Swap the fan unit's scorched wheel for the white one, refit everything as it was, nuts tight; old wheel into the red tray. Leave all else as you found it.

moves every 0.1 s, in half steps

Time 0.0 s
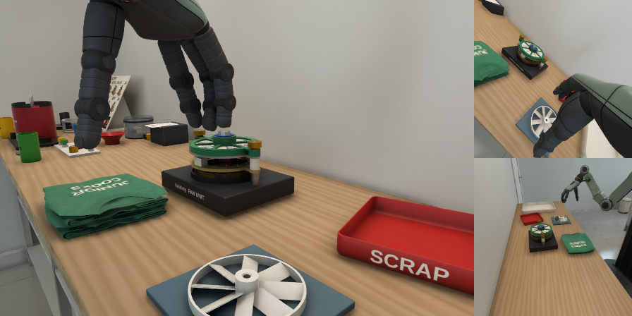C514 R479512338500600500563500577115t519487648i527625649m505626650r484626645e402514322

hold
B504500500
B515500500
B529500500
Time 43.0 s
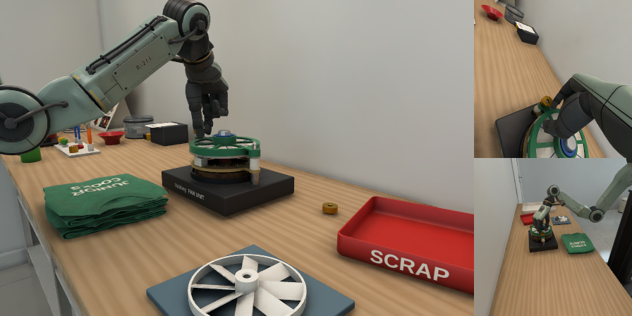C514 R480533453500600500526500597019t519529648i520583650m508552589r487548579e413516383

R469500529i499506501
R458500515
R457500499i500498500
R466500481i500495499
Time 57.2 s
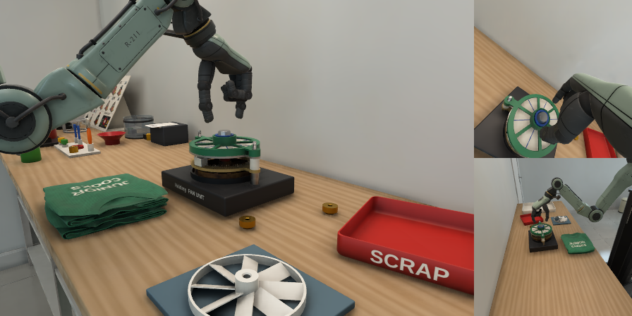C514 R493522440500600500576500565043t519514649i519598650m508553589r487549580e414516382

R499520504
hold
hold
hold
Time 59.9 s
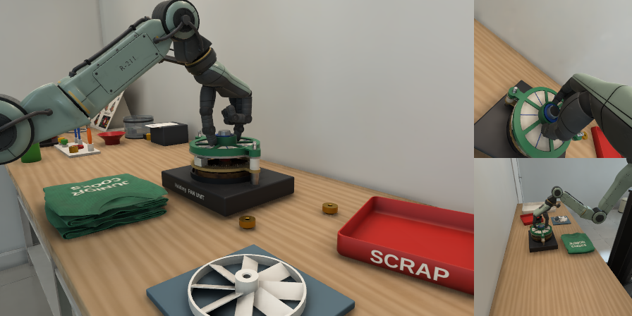C514 R493534440500600500576500565031t519521649i519590650m508553589r487549580e409519379

Rt501507499i501494499m500500497r500500497
Rt501513498i501492498m500500496r500500496
R500494500i501491498
R500482500t501513498i501488498m500500496r500500497
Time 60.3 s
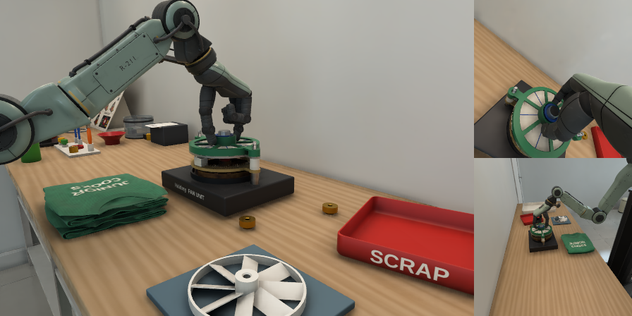C514 R493534440500600500576500565030t520522649i520589650m508553585r487549576e409519379

R500464500m500500496r500500497
R500450500m500500496r500500497
R498438493500504500500m500500496r500501497
R492424481500512500500m500500496r500501497
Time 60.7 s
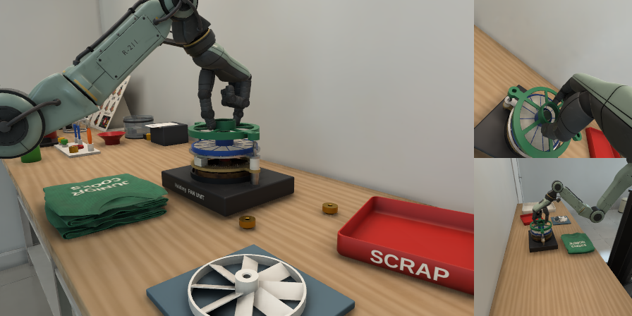C514 R493523439500600500577500564030t520522649i519589650m508553581r487549572e413517382

R482436455500520500500
R469468427499526502500t500512498m500501497r500501497
R462492409499528502500
R462500403499530502500
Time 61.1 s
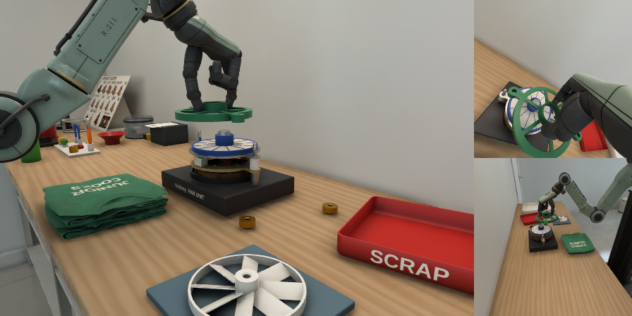C514 R488515425501600501587499548031t519522649i519589650m508554576r487550569e410519378

R462502403499530502500r500501498
R460502405499530502500
R459502404499530502500
R459502404499530502500
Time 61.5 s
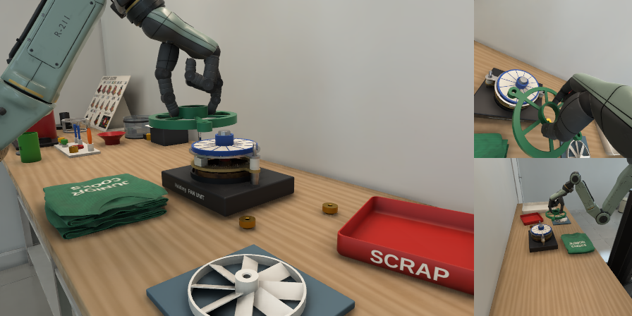C514 R480515403501600501596499527031t519522649i519589650m508554576r487551567e401524370

R462510406499530502500
R464524410498530503500
R472548432498526503500
R484578465497518500500
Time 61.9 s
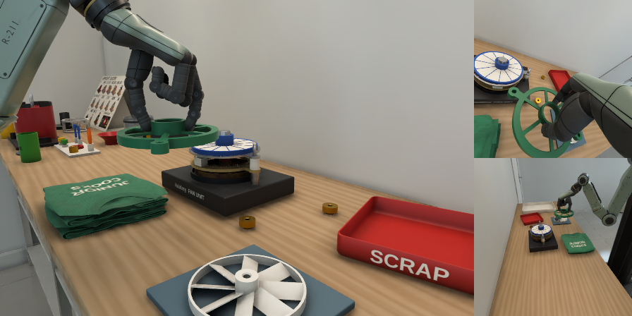C514 R473520385500600501600500505031t519522649i519589650m508554576r487551567e389528362

R494598488497510500500
R498606496
R500604500500502500500
R499602502
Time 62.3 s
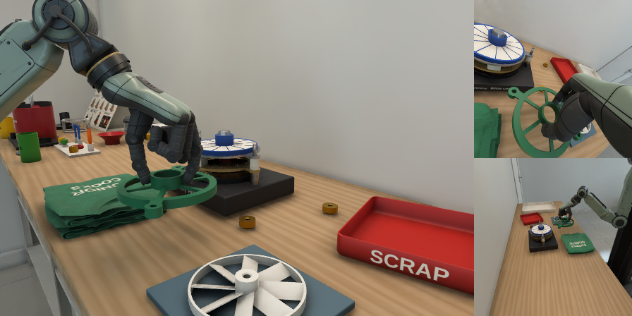C514 R472542383499600500600501500031t519522649i519589650m508554576r487551567e372529358

R497588500
R497566500
R499546502
R500532500
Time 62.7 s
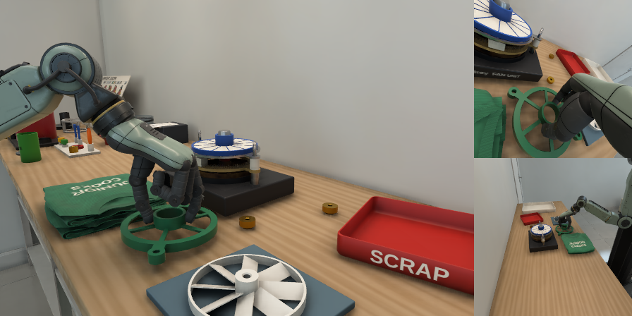C514 R472557383499600500600501500031t519522649i519589650m508554576r487551567e364529356

R500520500
hold
hold
hold
R500500500t500506499i501494499
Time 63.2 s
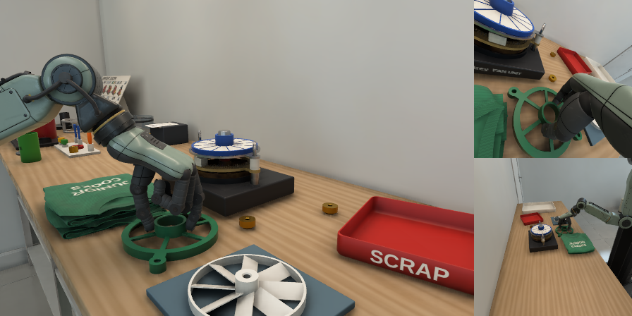C514 R472560383500600500600500500031t519522649i519589650m508554576r487551567e363529355

R500502500t500501500i500499500
R500500500t500499500i500501500
hold
R500498500t500499500i500501500
R500496500t500499500i500501500
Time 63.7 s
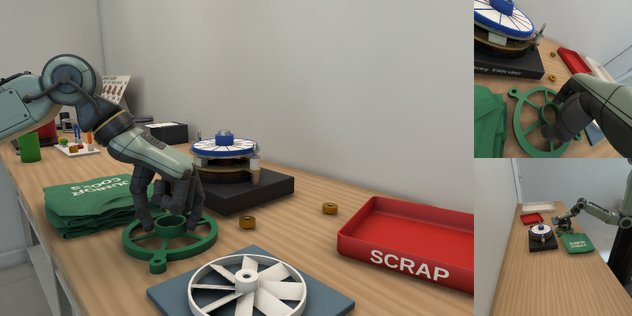C514 R472560383500600500600500500033t519520649i519591650m508554576r487551567e363529355

R500486500t500495500i500505500m500500501r500500501
R500472500t500493500i500507500m500499506r500498506
R500450500t500495500m500500507r500497508
R500430500m500500507r500497508
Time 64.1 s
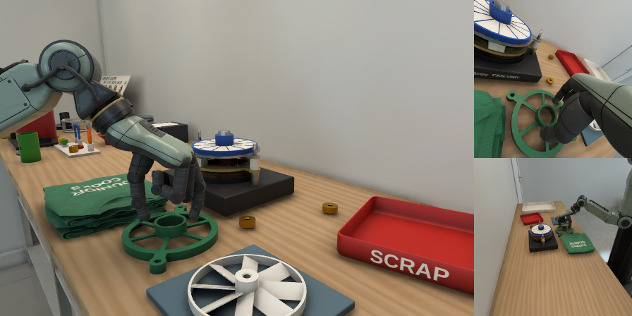C514 R472554383500600501600500500042t519514649i519598650m508553581r487549572e365529356

R500410500m500500507r500499506
R500398503500496500500m500499506r500500504
R506396512499486502500r500501503
R513402526499476502500
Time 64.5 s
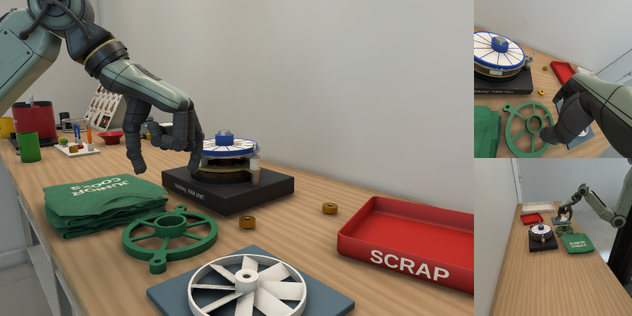C514 R472532384501600500600499505043t519513649i519598650m508552589r487548579e378529359

R522420550499472502500m500500501r500500501
R531442573499472502500
R536468590502470501500
R538486597502470501500
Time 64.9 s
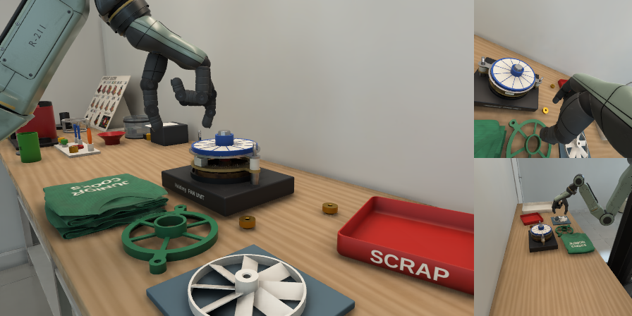C514 R478519399500600500596500527043t519513649i519598650m508552590r487548580e396525367

R540496598500472500500
R542498599501472498500
R542500599503472500500
R540500598503472500500
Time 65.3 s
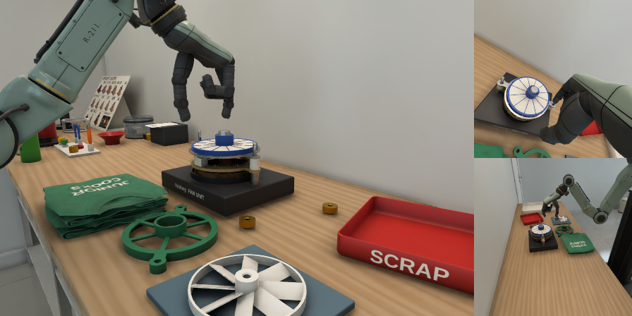C514 R486518421499600499588501547043t519513649i519598650m508552590r487548580e407520376

R538504594501474498500
R534512586501476498500
R522524556504480498500
R510530523504486498500
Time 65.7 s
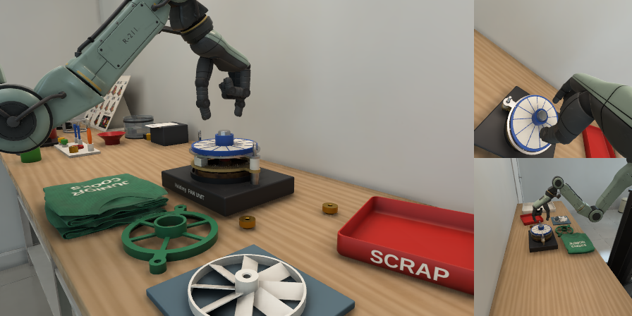C514 R493521439499600499578501563043t519513649i519598650m508552590r487548580e414516383

R503522502
R501508498
hold
hold
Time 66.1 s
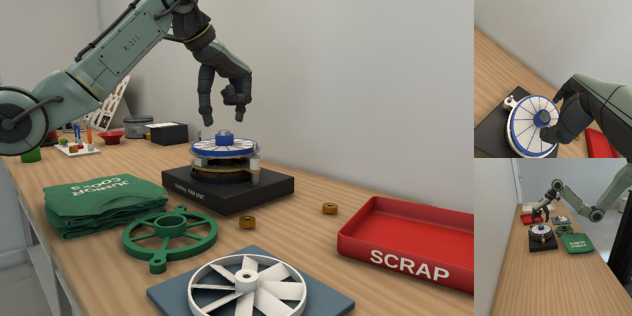C514 R493523440500600500576500565043t519513649i519598650m508552590r487548580e413516382

hold
R500516500t500502500i500498500
R500534500t500505500i500495500
R500540500
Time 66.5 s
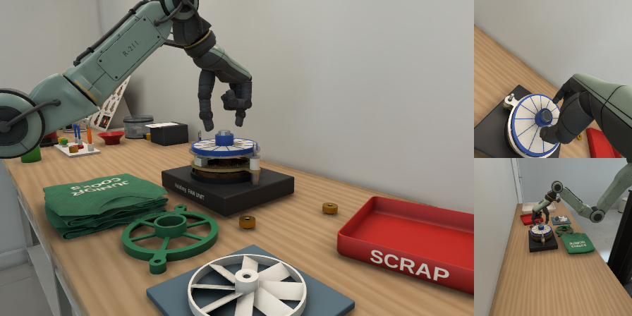C514 R493527440500600500576500565040t519515649i519596650m508552590r487548580e411518381

R500536500t500505500i500496500
R500530500t501503500i501497500m500500499
R500520500t501500500i500499500m500501500
R500508500t501500500i500498500m500501500
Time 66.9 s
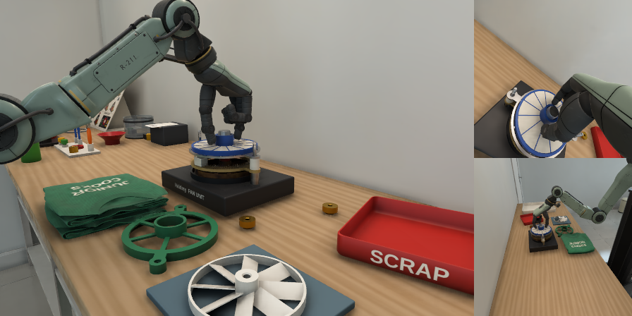C514 R493534440500600500576500564034t520520649i520592650m508553589r487548580e409519379

Rt500505500i501494500m500500499r500500499
Rt499501500i500498500m500499500r499500500
Ri500502500r500500501
Rt500501500i500499500m500500501r500500501
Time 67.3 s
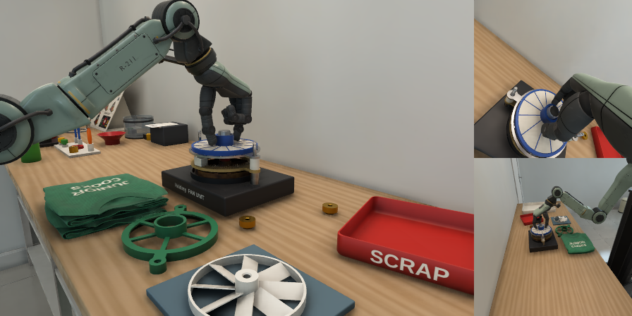C514 R493534440500600500576500564031t519521649i520590650m508552589r486548580e409519379

Rt500505500i500494500
Rt500509500i500490500
Rt500510500i501489500
hold
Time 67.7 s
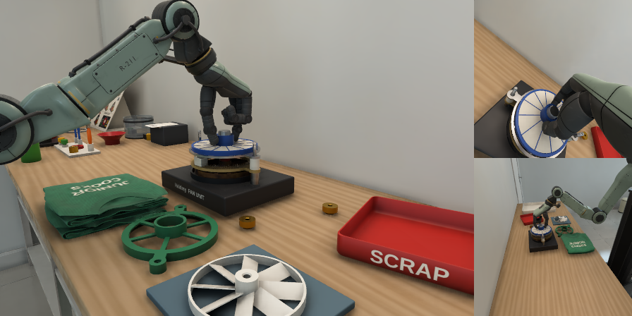C514 R493534440500600500576500564023t519527649i520584650m508552589r486548580e409519379

Rt500502499i500497499m500500499r500500499
Rt501506498i501493498m500500497r500500496
Rt501508498i501492498m500500496
R500498500t501510498i501490498m500500496r500500496
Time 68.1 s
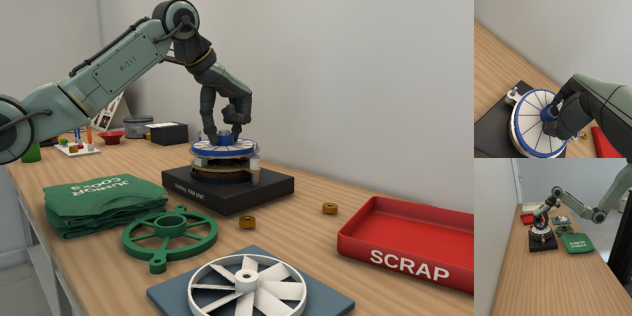C514 R493534440500600500576500564022t520526649i520583650m508552586r486548576e409519379

R500486500i501491498m500500496r500500497
R500472500m500500496r500500497
R500458500m500500496r500500497
R499446502m500500496r500501497
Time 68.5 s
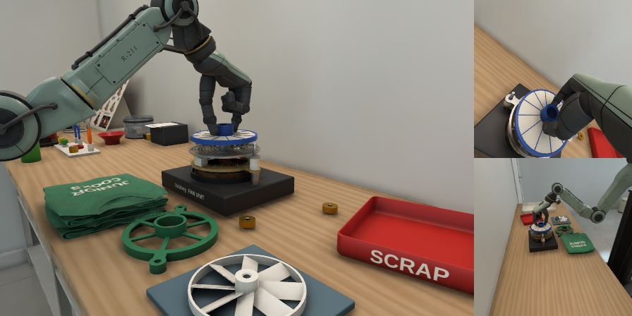C514 R493527440500600500576500564022t520527648i520583650m508553581r486549573e411518381

R491432511
R481426528m500500497r500501497
R462452551
R446484575m500501497r500501497
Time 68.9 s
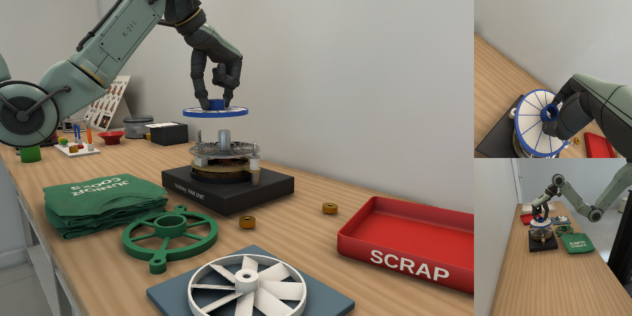C514 R487515448500600500577500564022t520527648i520583650m508553578r486550569e414514387

R439498584
R439500584
R440500583r500501499
R440500583
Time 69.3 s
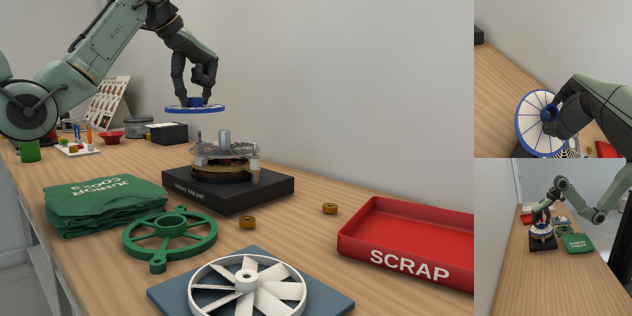C514 R473515467500600500577500564022t520527648i520583650m508554576r486551567e408514395

R440500583
R440504583
R442518579
R447536573
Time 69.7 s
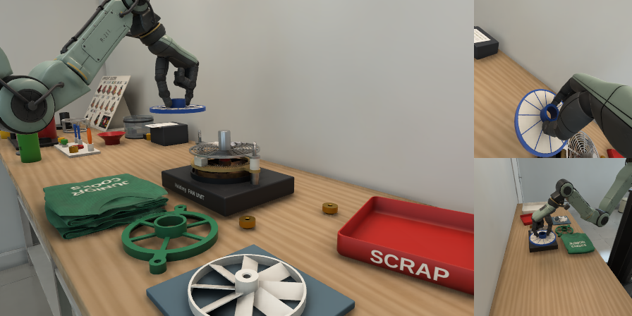C514 R459518484500600500577500564022t520527648i520583650m508554576r486551567e402512404

R458560556
R471582536
R486596517
R498602503
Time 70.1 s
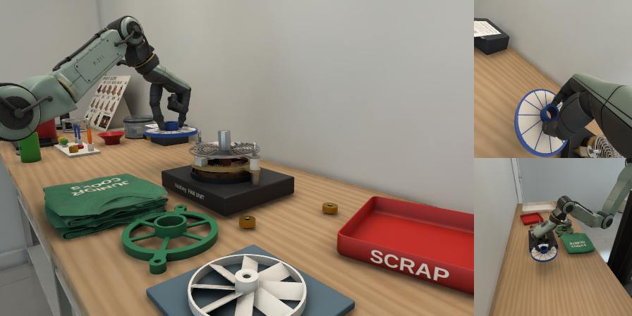C514 R454537492500600500576500564022t520527648i520583650m508554576r486551567e396515402

R501602498
R502596497
R501578496
R502556497
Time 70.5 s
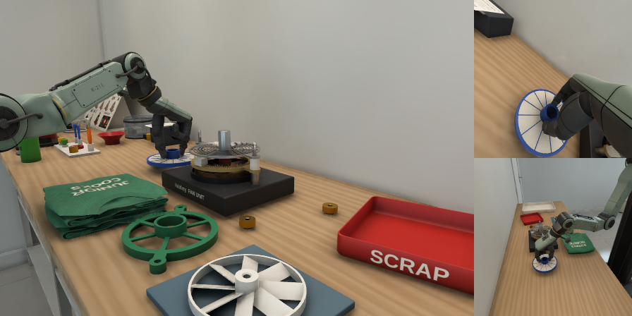C514 R454556492500600500576500565022t520527648i520583650m508554576r486551567e392519396

R502536497
R501524498
R501512498
hold
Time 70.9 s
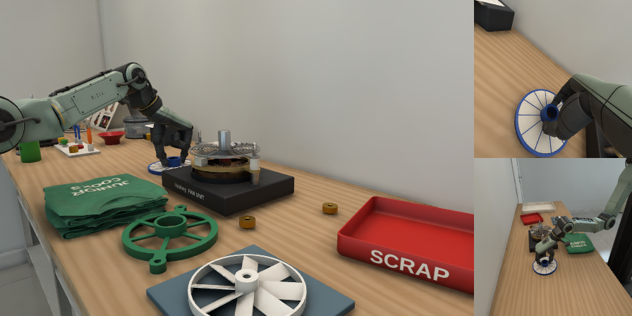C514 R454560491500600500576500564022t520527648i520583650m508554576r486551567e392520395

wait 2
R500502500t500505499i500495499
Rt500499500i500499500
Ri500501500
R498500499
R500498500t500499500i500501500
R500496500i500501500
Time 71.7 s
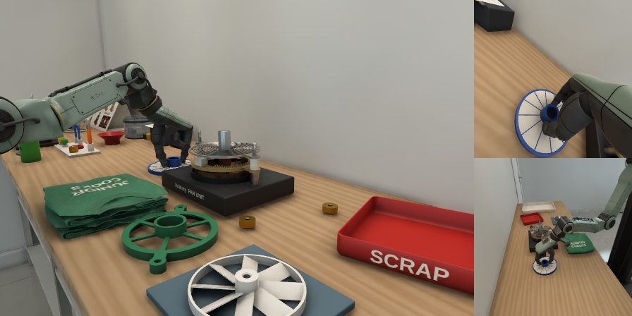C514 R454560491500600500576500564025t519525648i520585650m508554576r486551567e392520395

R500488500t500495500i500505500m500500501r500500501
R500476500t500494500i500507500m500499506r500498506
R500456500t500496500m500500507r500497508
R500436500t500499500m500500507r500497508
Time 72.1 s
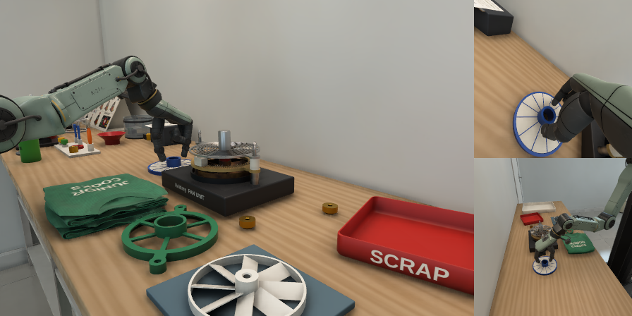C514 R454555491500600500576500565033t519520649i520591650m508553581r486549572e392519396

R500416500m500500507r500499506
R500404500m500499506r500500504
R504402495
R511404486m500500502r500500502
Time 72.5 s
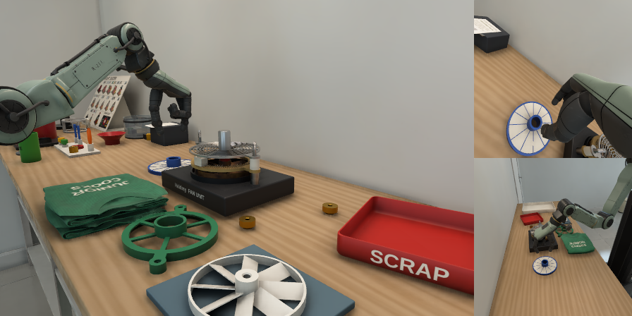C514 R454534491500600501576499564033t519520648i520592650m508552588r486548579e395516401

R525416469
R538430449
R550456433
R558478423
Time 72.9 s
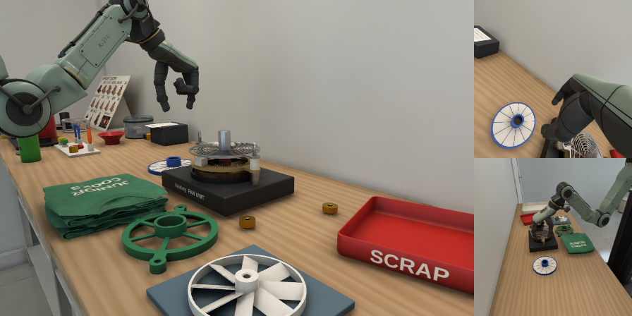C514 R462519481500600501576499565033t519520648i520592650m508552589r486548580e402514401

R559492419
R558498421
R558500421
R558500421
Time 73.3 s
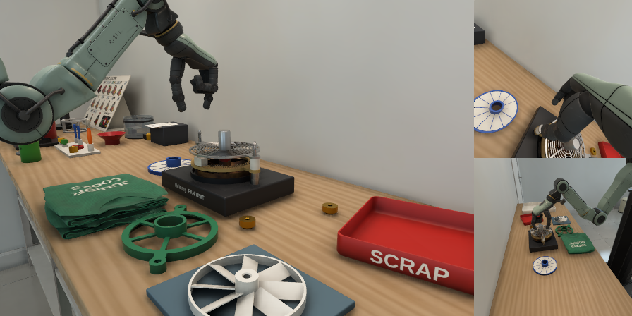C514 R476518463500600501576500565033t519520648i520592650m508552589r486548580e408515393

R559500419
R559502419
R555506424
R548512433
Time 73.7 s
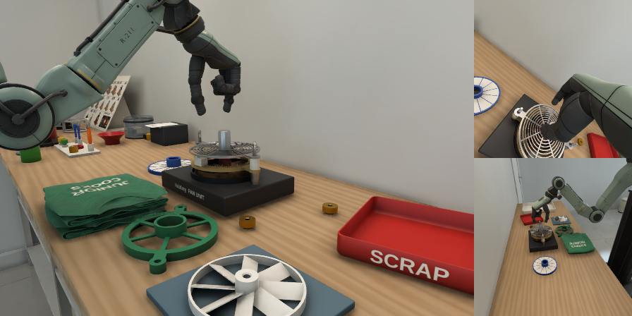C514 R489519446500600501576500565033t519520648i520592650m508552589r486548580e413515385

R531522458
R512528484
R502518497498500499500
R500506500
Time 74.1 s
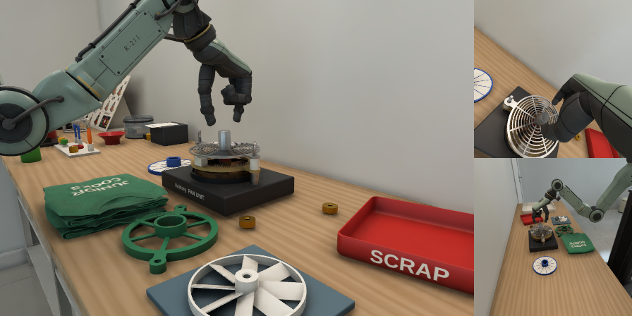C514 R493523440500600500576500565033t519520648i520592650m508552589r486548580e413516382

hold
hold
R498516499t500502500i500498500
R498534499t500505500i500495500
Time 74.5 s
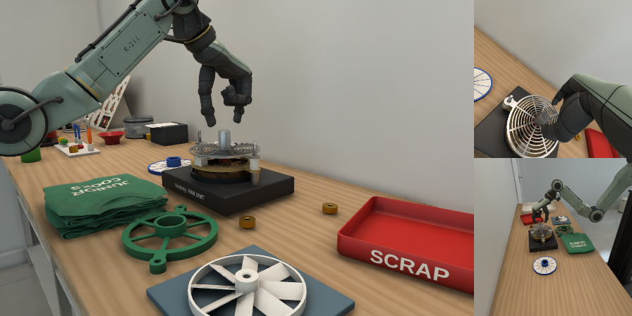C514 R493525440500600500576500565033t519520649i520592650m508552589r486548580e412517382

R500540500i500495500
R500536500t500504500i500496500
R500530500i500497500r500500499
R500520500t500506499i500493499m500500498r500501497
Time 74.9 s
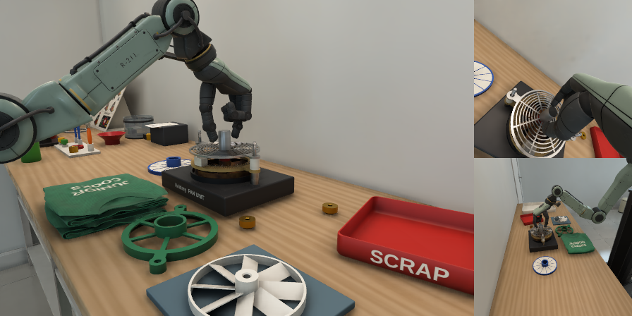C514 R493533440500600500576500565025t519525649i520586650m508552589r486548580e409519380

R500508500t500501500i500499500m500500501r500501500
Rr500500501
hold
hold
Rt500503500i500496500
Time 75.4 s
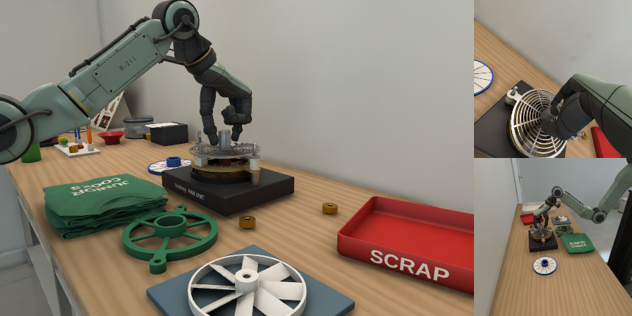C514 R493534440500600500576500565023t519527648i520585650m508552590r486548580e409519379

Rt500505500i500495500
Ri500495500
Rt500504500i501494500
Rt500504500i501495500
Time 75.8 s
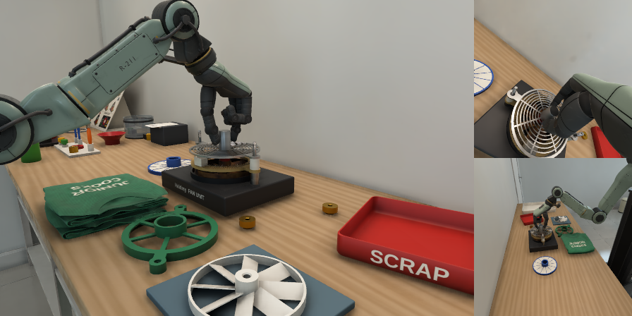C514 R493534440500600500576500565015t520532648i520580650m508552590r486548580e409519379

Ri501494500
Rt500499500i500499500
Rt500504499i500495498m500500499r500500499
Rt501509498i501490497m500499496r500500496
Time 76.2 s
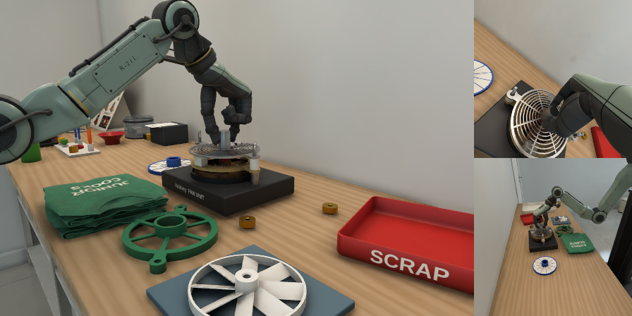C514 R493534440500600500576500565013t519533648i521576650m508553590r486548579e409519379

Rt501513497i502487496
R500492500m500500496r500500496
R500480500m500500496r500500497
R500460500t501512497m500500496r500500497
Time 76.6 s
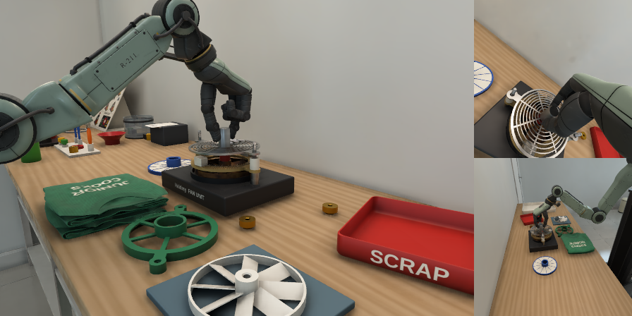C514 R493532440500600500576500565011t520534648i521576650m508552584r486548574e409519380

R500442500m500500496r500501497
R484434508500498500500m500500496r500501497
R460436522500494500500
R434454535500492500500m500500496r500501497
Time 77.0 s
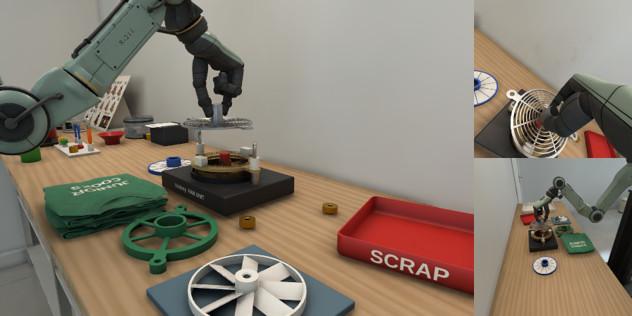C514 R488518443501600500575499567011t520534648i521576650m509552580r486550571e413516383

R413478546499490502500
R403494551499488502500
R403500551499488502500m500502498r500501498
R403500551500490503500
